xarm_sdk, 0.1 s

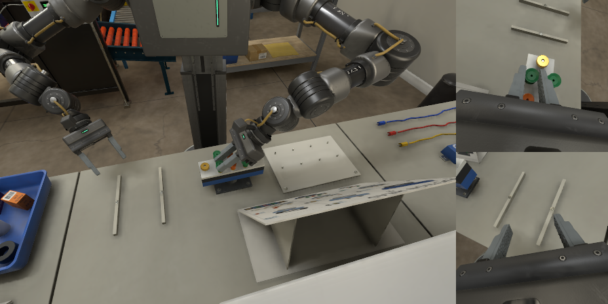R 469 -250 915, 53 55 -65, 71 -71 -1, 72. L 500 80 946, 17 -72 -67, -97 -23 0, 21. Camera 867 91 1429, -64 2 -76, 2 100 0
right.set_servo_cartesian([468.9, -249.6, 915.3, -179.1, -49.8, 44.5])
right.set_gripper_position(558)
left.set_servo_cartesian([499.8, 80.1, 945.8, -179.8, -47.6, -76.9])
left.set_gripper_position(165)

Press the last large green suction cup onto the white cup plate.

right.set_servo_cartesian([469.5, -249.9, 914.8, -179.0, -49.8, 44.4])
left.set_servo_cartesian([499.6, 81.0, 934.8, -180.2, -47.1, -76.6])
left.set_gripper_position(3)
